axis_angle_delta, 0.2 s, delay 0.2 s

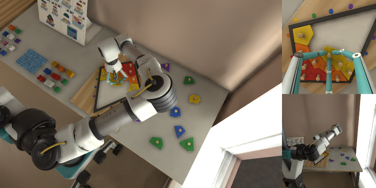R 503 -59 31, 0 -1 -100, -35 94 0, 21, tips 0 -17 199, 15 9 200, -15 9 199. Base. Camera 207 -473 941, 31 25 -92, 60 -80 -1

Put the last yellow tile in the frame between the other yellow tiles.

position: 0.6 -1.4 3.2; gripper: 2.2; thumb: 0.0 0.1 0.0; index: 0.0 0.0 0.0; middle: 0.0 0.0 0.0
